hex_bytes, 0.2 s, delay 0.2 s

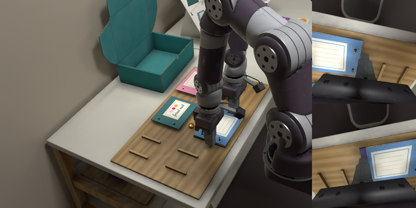R 164 831 944, 0 100 0, -53 0 -85, 0. L 72 830 812, 0 100 -1, -54 -1 -84, 0. Base. Camera 862, -7 63 77, 99 11 0

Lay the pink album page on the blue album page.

78D7977A3800800800FEE7997907B1800800800FF6800800800
